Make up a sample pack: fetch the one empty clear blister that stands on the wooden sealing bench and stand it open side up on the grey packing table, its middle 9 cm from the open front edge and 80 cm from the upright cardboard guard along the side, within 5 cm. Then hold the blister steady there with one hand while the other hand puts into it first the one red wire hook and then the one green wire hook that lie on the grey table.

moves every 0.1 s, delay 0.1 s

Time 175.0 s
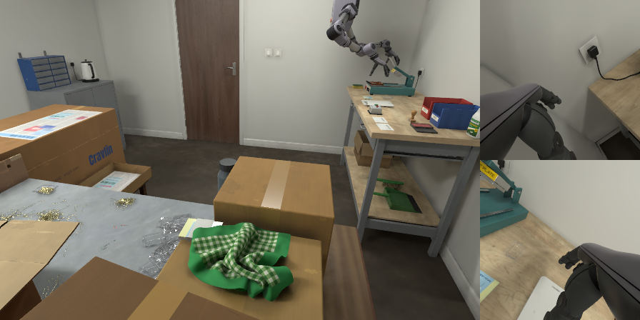C526 R777584818500600500597500476096t515488623i526605624m505606625r484606622l460602603e677506817 L897584999500600500403500525096t515512623i526395624m505394625r484394622l460398603e793541999

hold
Lm500502500
Lm500519499r501511501l500502501
Lm500544485r504542494l505524507
Lm500555462r505563467l511553495
Li500501500m500541456r503550447l512560467
Lm500517469r501522458l507538454
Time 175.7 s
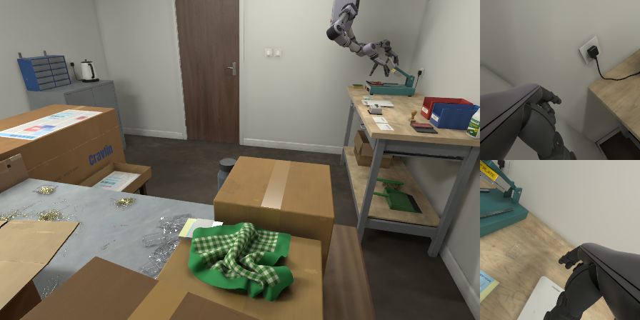C526 R777584818500600500597500476096t515488623i526605624m505606625r484606622l460602603e677506817 L897584999500600500403500525073t515512623i526395625m505453591r489457590l472452597e793541999

Lr500504480l501510466
Li500499500m500501494r500501493l499498485
Lm500500496r500500495l500499494
Rm500498500 Lr500499496
Rm500481499r501490501l500498501
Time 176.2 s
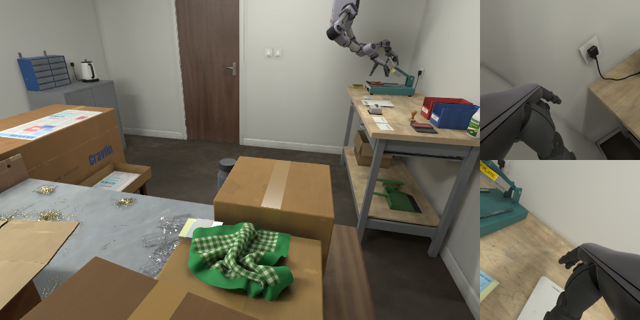C526 R777584818500600500597500476096t515488623i526605624m505606625r484606622l460602603e677506817 L897584999500600500403500525072t515512623i526395624m505456575r489460567l473462561e793541999

Rm500456485r504458494l505476507 Ll500500499
Rm500445462r505437467l511447495
Ri500499500m500459456r503449447l512440467
Rm500483469r501478457l507462454
Rr500496479l501490466
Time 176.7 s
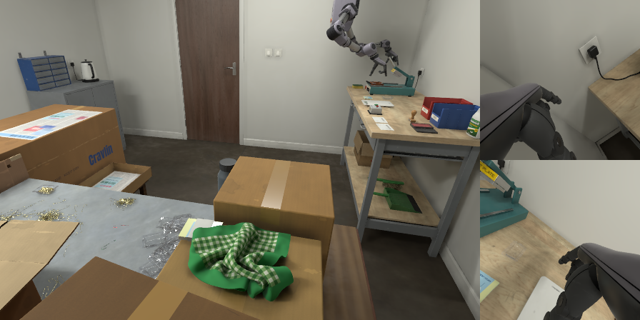C526 R777584818500600500597500476071t515488623i526604625m505544581r489539574l474536576e677506817 L897584999500600500403500525072t515512623i526395625m505456575r489460566l473462560e793541999

Ri500501500m500499494r500499493l499502485
Rm500500496r500501495l500501494
Rm500500497r500501497 B500499501
B499495503
Rl500500499 B497490505
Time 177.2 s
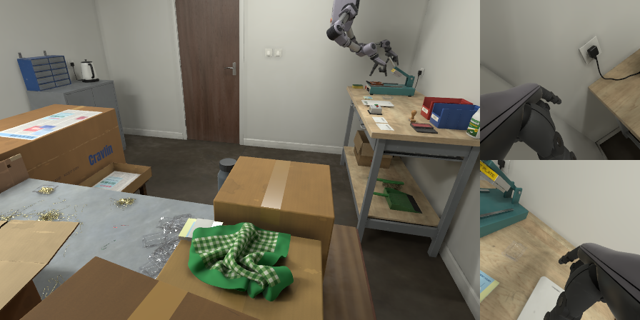C526 R778584818500600500597500476072t515488623i526605625m505544575r489540566l473537560e677506817 L896583999500600500403500524072t515512623i526395625m505456575r489460566l473462560e792541999

B496484508
B495479510
B494474513
B492469516
B491464519
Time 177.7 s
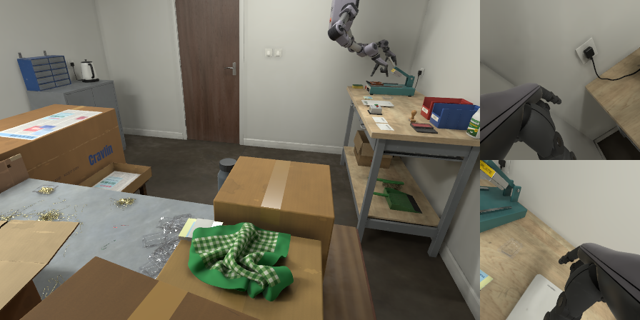C526 R777584810500600500598500480072t515488623i526605625m505544575r489540566l473538560e677506804 L888583999500600500402500520072t515512623i526395625m505456575r489460566l473462560e784541999

B490460521
B489455523
B488451525
B487447527
B487443530
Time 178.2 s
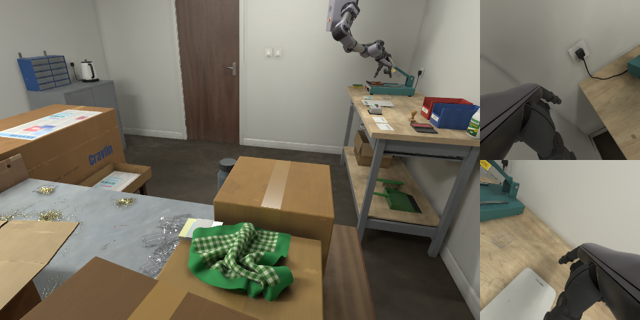C526 R776584793500600500599500488072t515488623i526605625m505544575r489540566l473538560e677506779 L871583992500600500401500512072t515512623i526395625m505456575r489460566l473462560e767541984

B486440531
B486437532
B485433534
B484431536
B483428538
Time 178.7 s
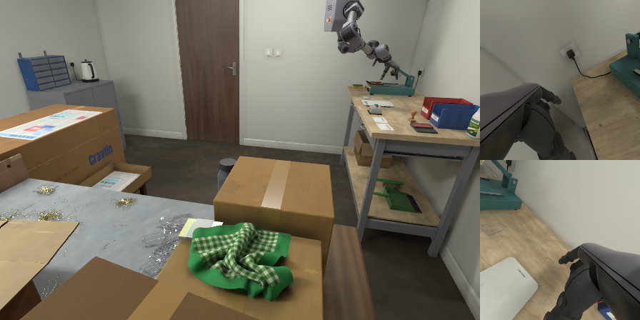C526 R779584769500600500600500500072t515488623i526605625m505544575r489540566l473538560e682506743 L849583978500600500400500500072t515512623i526395625m505456575r489460566l473462560e747541958

B483427537
B483425538
B483423539
B483423540
B483424539
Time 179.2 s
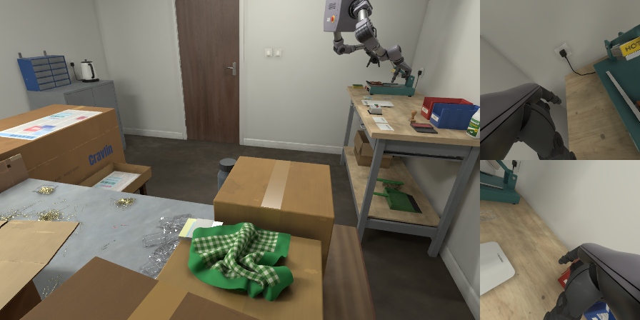C526 R785584741500600500599500514072t515488623i526605625m505544575r489540566l473538560e693506703 L825584958500600500401500486072t515512623i526395625m505456575r489460566l473462560e727541924

B483425539
B483425539
B484426538
B484425538
B484428537
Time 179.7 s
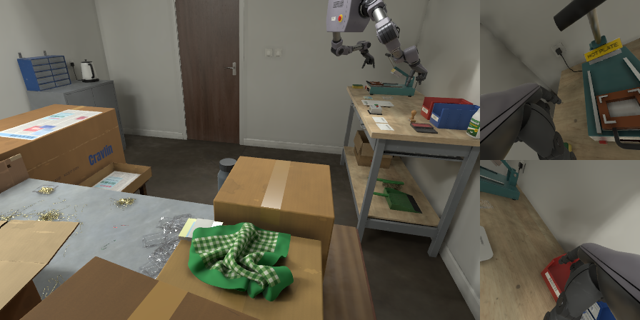C526 R795584715500600500596500528072t515488623i526605625m505544575r489540566l473538560e709506664 L805584935500600500404500472072t515512623i526395625m505456575r489460566l473462560e712541888

B483428537
B484431536
B485433535
B485436533
B486439531
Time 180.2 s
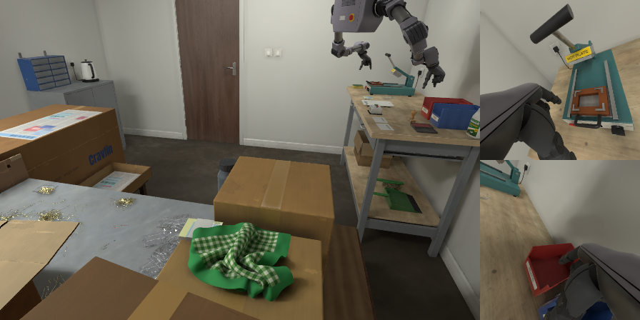C526 R807584693500600500592500540072t515488623i526605625m505544575r489540566l473538560e728506631 L789584912500600500408500460072t515512623i526395625m505456575r489460566l473462560e703541854

B487443529
B488447528
B488451525
B489455523
B490460521
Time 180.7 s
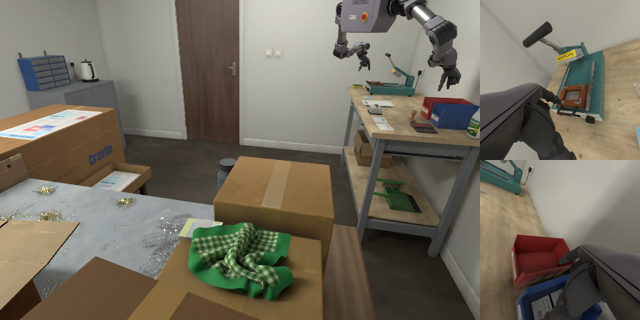C526 R818584677500600500588500548072t515488623i526605625m505544575r489540566l473538560e746506608 L779584893500600500412500452072t515512623i526395625m505456575r489460566l473462560e699541827

B491465518
B492470516
B494475513
B495480510
B496484508
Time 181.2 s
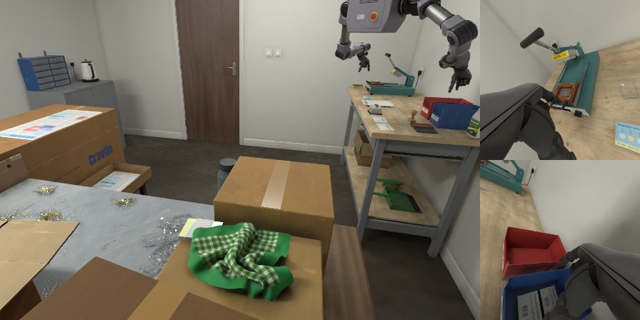C526 R825584668500600500585500553072t515488623i526605625m505544575r489540566l473538560e756506595 L774583883500600500415500447072t515512623i526395625m505456575r489460566l473462560e698541812

B498490505
hold
hold
hold
hold
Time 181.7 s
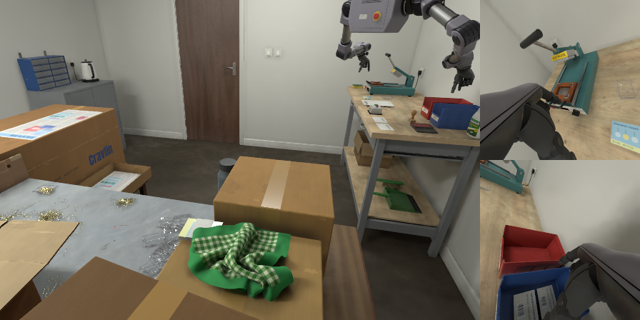C526 R826584667500600500584500554072t515488623i526605625m505544575r489540566l473538560e758506594 L773584881500600500416500446072t515512623i526395625m505456575r489460566l473462560e698541809

hold
R507489511498501499500t500503501i500497501 L509498492498493497500t500497501i500503501
R513477523497501498500t500506501i499494501 L519495483496486495500t500495501i499505501
R516471529497501498500t500509501i499491501 L525494479496483494500
R516472528496501498500t500510500i499490500 L524494479496483494500t500496500i500504500
R516472529496501498500t500510500i499490499 L524495479495482494500t500493501i500505501m500500499r500500499
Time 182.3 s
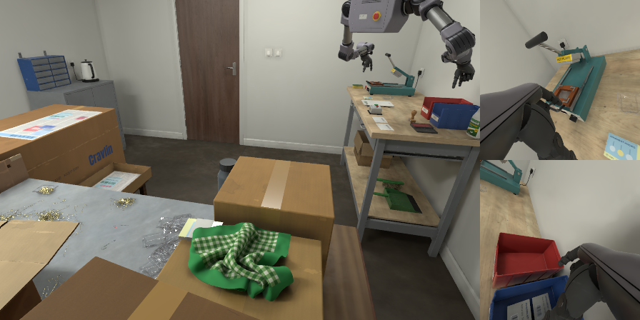C526 R831575676502600496585500552060t515496624i525597626m505544575r489540566l473538560e756524605 L781582874508600496427503431064t515507624i525400626m505456575r489460566l473462560e704544802

R515472529496501498500t500510495i499490494 L523494480495483494500t500499500i500501500r500499500
R516472528496501498500t500511490i499490490 L524494479496483493500r500500501
R515473528496501498500t500511486i499491487 L523495479496483494500r500500501
R516472529496501498500t500510489i499491490 L524495478495482494500t500501500
R516472528496502498500t500510493i499491494 L524494479496483494500
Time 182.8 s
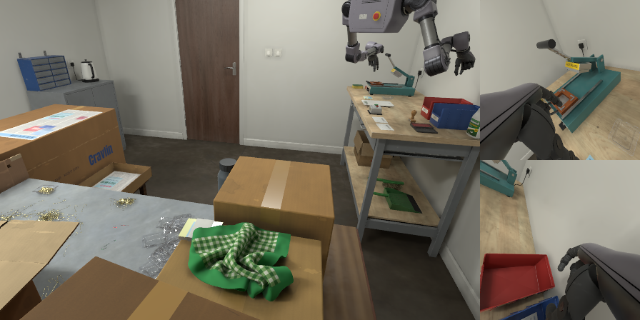C526 R839560691506599490586500551033t515514613i524579613m505544575r489540566l473538560e759549641 L794579864521598493453503412061t515505624i525402626m505456574r489460567l473462560e714546790

R516472529496502498500t500510498i499490498 L524495478496483493500
R516473528495501498500t500507499i499494499 L524495478495483493500
R516473528495501498500i499495500 L524495479495483494500
R516472528496501498500t500501500i500498500 L524495479495483494500
R516472529496501498500 L523495478496483494500
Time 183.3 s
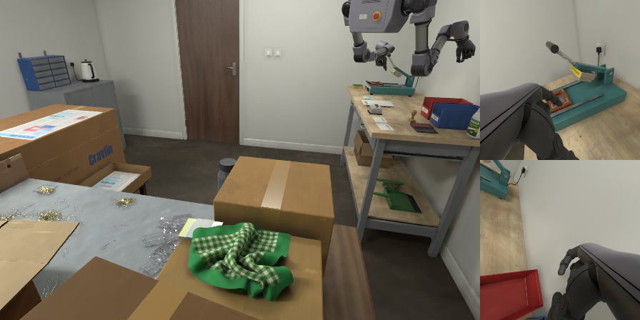C526 R847546705509598483587500549016t515525608i523568610m505544575r489540566l473538560e769551681 L807575853535594493482500402062t515506624i525402626m505456574r489460567l473462560e725543778

R515473527496501498500t500501500 L522495479496483494500
R510483518497501498500t500500499i500497499m500500499r500500499 L515497487497489496500
Ri500499500r500500499
R499500500t500501500i500501500r500501500
Rr500500501
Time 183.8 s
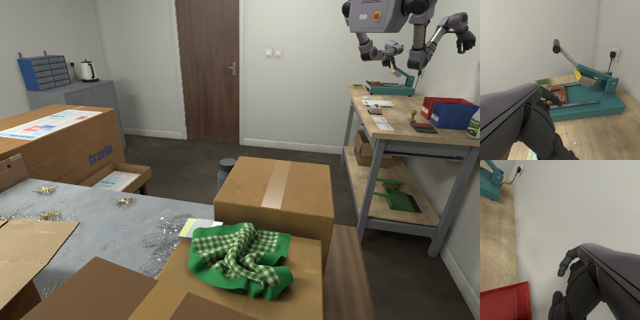C526 R852537714512597478588500548015t516525608i523565609m505544574r489540566l473538560e773546696 L815574846542591496501495400062t515506624i525402626m505456574r489460567l473462560e731541773

Ri500501500m500500501 L500499500
hold
R500502500 L500501500
R500506500e500506499 L500506500e500505500
R500512500e501512500 L500511500e500512500
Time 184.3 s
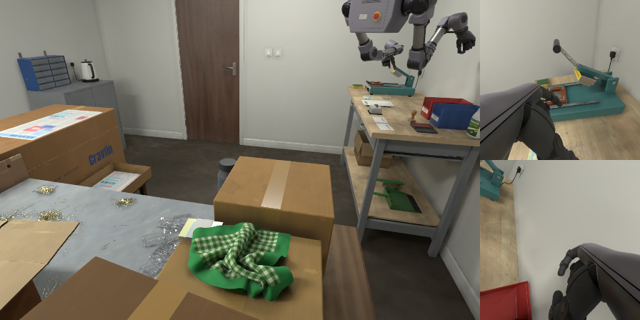C526 R852537714512597478588500548014t516526608i523567610m505544575r489540567l473538560e773547696 L815574846542591496501495400062t515506624i525402626m505456574r489460567l473462560e731542773

R500517500e501518500 L500517500e500519500
R500522500e500522499 L500522500e500522500
R500527500e498524498 L500527500e499523500
R500526500e498523498 L500527500e499522500
R500524500e499522499 L500524500e500522500
